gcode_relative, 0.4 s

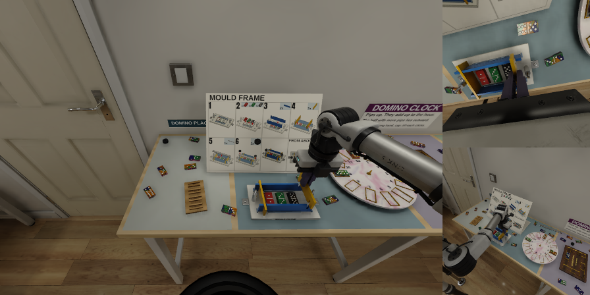R 623 -223 936, 0 0 -100, 11 -99 0, 5. Base. Head 6 41. Camera 254 8 1386, 75 8 -66, 10 -99 0

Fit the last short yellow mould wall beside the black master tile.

G91 G1 X0.1 Y-0.2 Z-20.2 A0.3 B0.0 C0.0 S0.0
